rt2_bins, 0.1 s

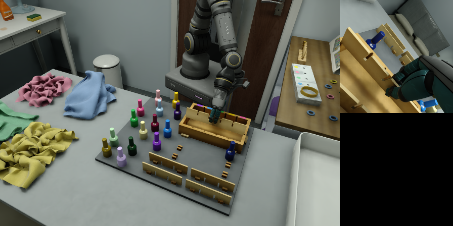R 334 288 864, 15 -3 -99, 95 29 13, 0, tips 13 34 105, 18 47 105, 3 46 105. Base. Camera 948 589 1439, -59 -50 -64, -65 76 1

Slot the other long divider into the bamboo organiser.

0 130 129 128 126 133 128 255 128 128 128 128 128 128 128 128 128 128 128 128
